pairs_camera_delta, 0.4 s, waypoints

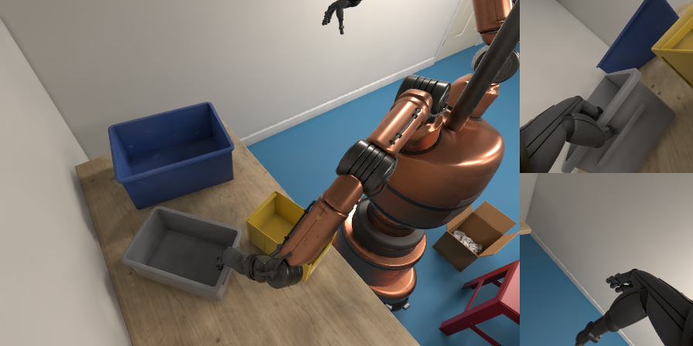R 283 -564 1161, 0 66 75, -54 -63 55, 81, tips 13 -10 103, 18 89 104, 3 90 105, -11 90 102. L -90 255 856, -33 49 80, 84 55 1, 0, tips 14 -34 104, 17 -44 105, 4 -43 105, -12 -41 103. Camera 1759, 0 -66 -75

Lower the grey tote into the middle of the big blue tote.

R: position x=+1 y=+0 z=+0 | L: position x=-1 y=-44 z=-49 rotation rx=+1.4 ry=-2.9 rz=+1.2 grip=+1 thumb thumb_x=+6 thumb_y=-39 thumb_z=-29 index index_x=-2 index_y=+27 index_z=-16 middle middle_x=+1 middle_y=+13 middle_z=-8 ring ring_x=+3 ring_y=+10 ring_z=-5
